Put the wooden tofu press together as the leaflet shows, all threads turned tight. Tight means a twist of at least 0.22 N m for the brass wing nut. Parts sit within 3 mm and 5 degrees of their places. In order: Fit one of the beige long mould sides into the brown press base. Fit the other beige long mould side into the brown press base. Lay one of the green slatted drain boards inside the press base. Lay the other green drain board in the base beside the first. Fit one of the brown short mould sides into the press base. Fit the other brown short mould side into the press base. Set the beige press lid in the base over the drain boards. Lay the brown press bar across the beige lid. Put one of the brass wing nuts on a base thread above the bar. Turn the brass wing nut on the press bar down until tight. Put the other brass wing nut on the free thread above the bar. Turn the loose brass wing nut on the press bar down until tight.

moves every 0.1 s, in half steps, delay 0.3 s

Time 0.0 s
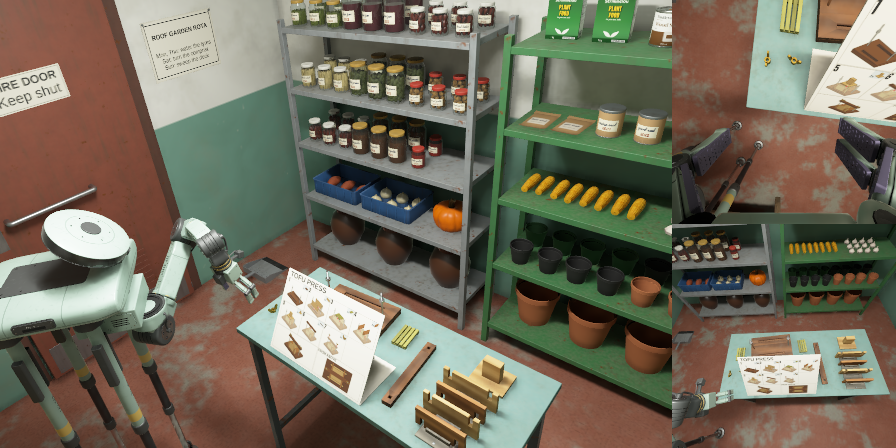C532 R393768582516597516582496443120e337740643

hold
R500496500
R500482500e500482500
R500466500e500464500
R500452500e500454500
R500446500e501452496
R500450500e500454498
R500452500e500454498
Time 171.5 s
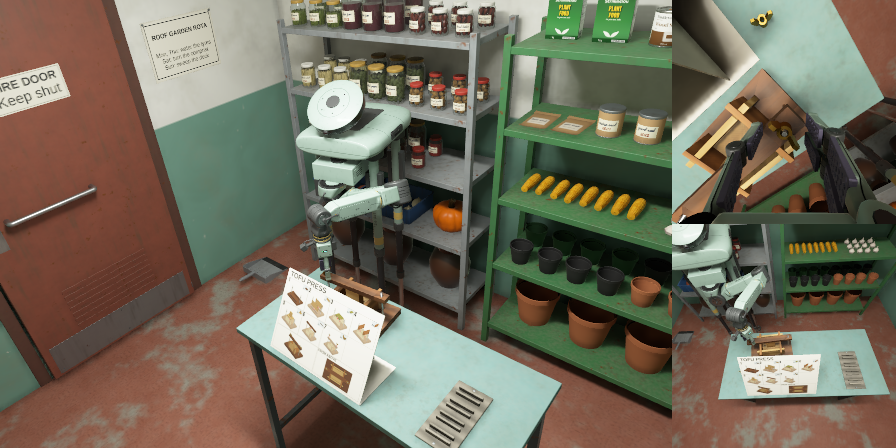C532 R465786628500600501475500597054e539736678

R500500500500496500500
R500500500500500500460
R500500500500500500460
R500500500500500500460
R500500500500500500460
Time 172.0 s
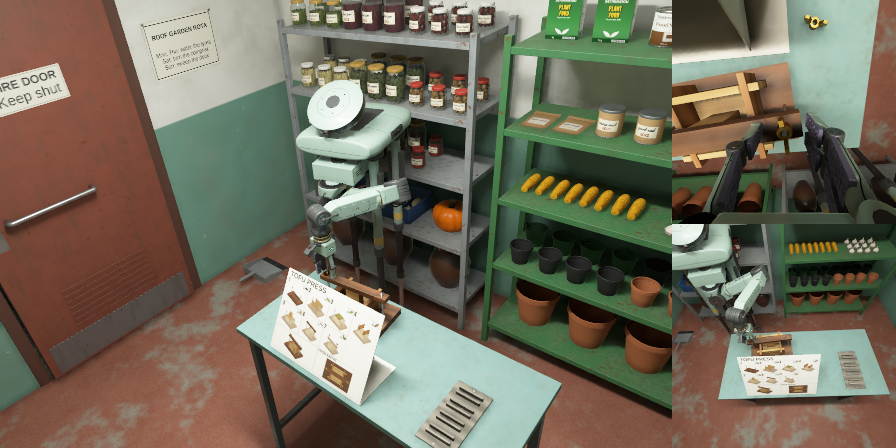C532 R465786628501600500432500574054e539735678

R500500500500500500460
R500500500500500500466
hold
hold
hold
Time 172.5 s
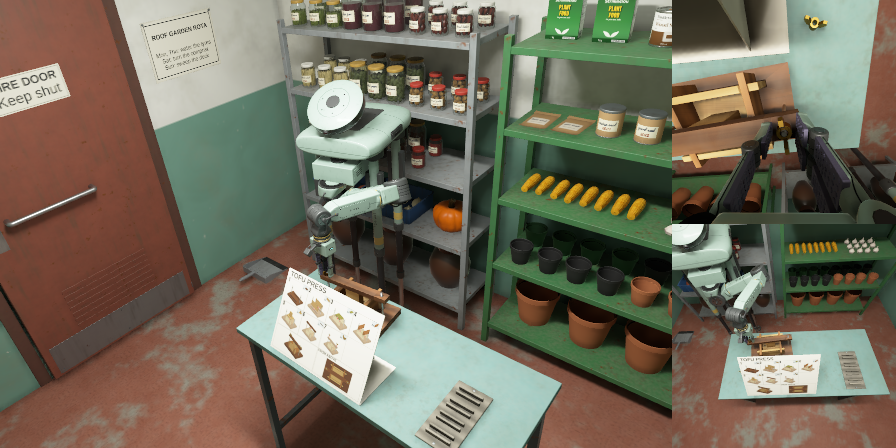C532 R465786628501600500432500573025e539735678

hold
hold
hold
R500500500500546500500
R500500500500592500500
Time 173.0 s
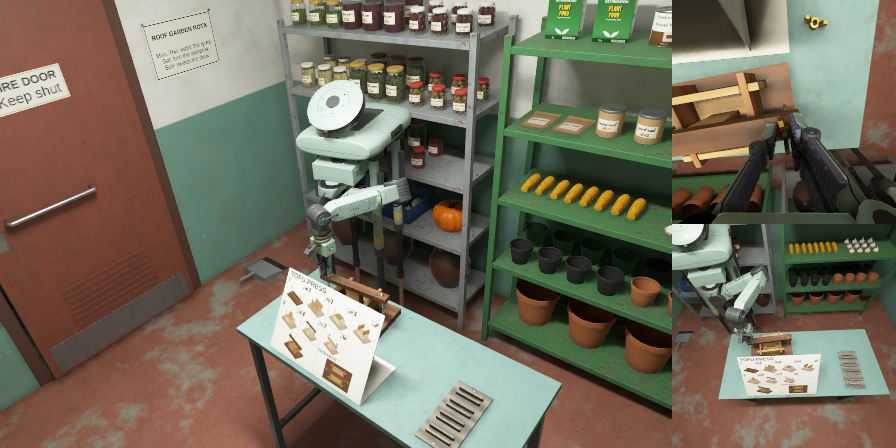C532 R465786628501600500432500574017e539735678

R500500500501612502500
R500500500501612502500
R500500500501614502500e502520492
R500500500500616500500e500510496
R500500500500614500500e498494501
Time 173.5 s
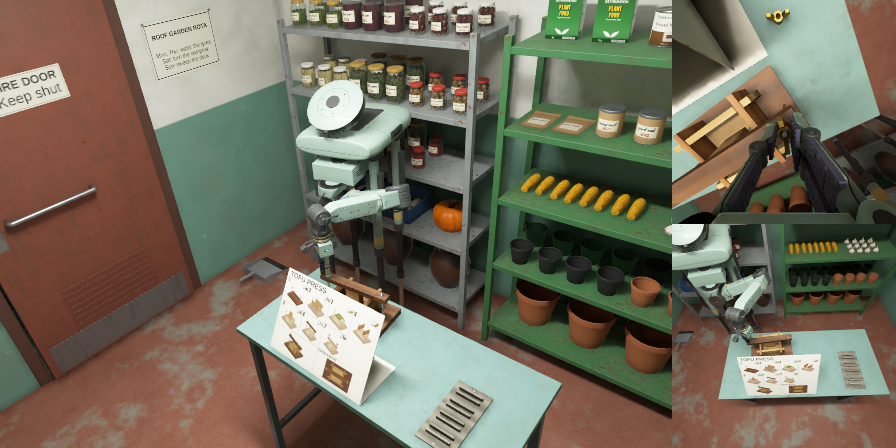C532 R465786628501600500477500597017e540741675

R500500500502614499500e499502498
R500500500502612499500e499492503
R500500500502616499500e501506497
R500500500500614500500e500500500
R502500499500612500500e499502498
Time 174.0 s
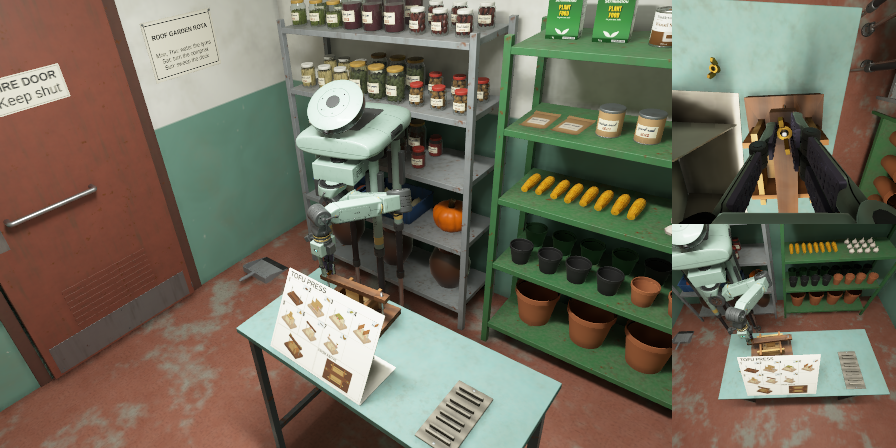C532 R465786628500600500564500577017e540744674

R502500499500594500500
R502500499500574500500e499500498
R502500499502554499500e498482505
R502500499500544500500
R502500499500534500500
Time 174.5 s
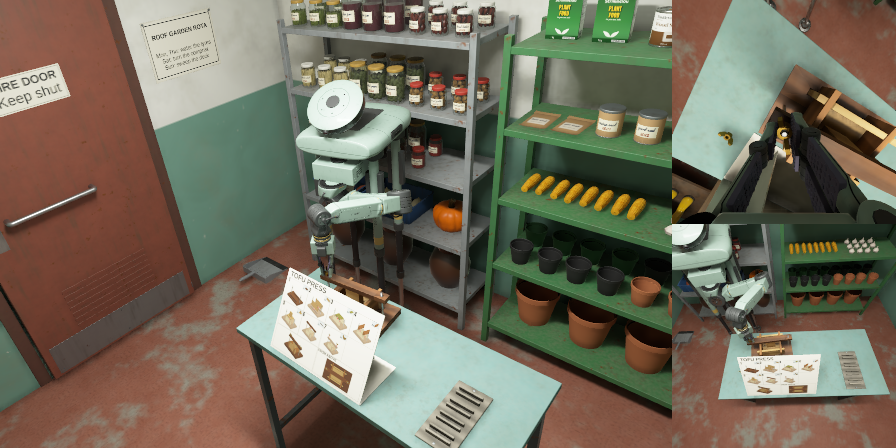C532 R465786628500600500598500480017e540746674

R502500499500526500500
hold
R502500499499506498500
hold
hold
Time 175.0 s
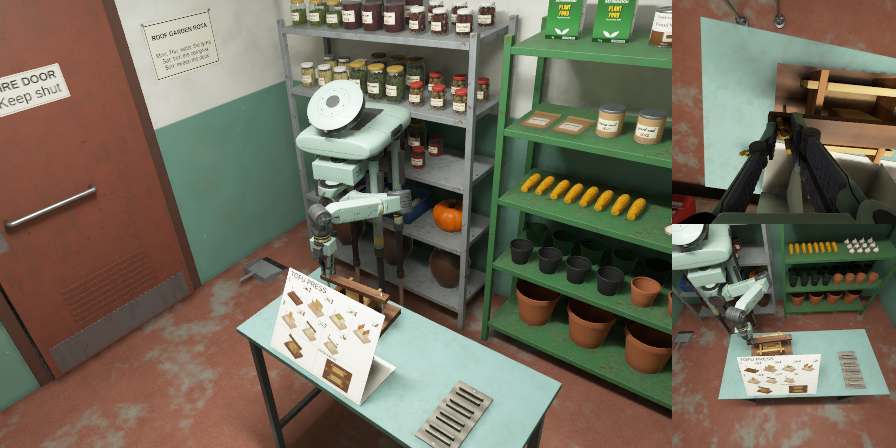C532 R465786628500600500584500446017e540745674

R502500499499502498519
hold
R500498500
hold
hold
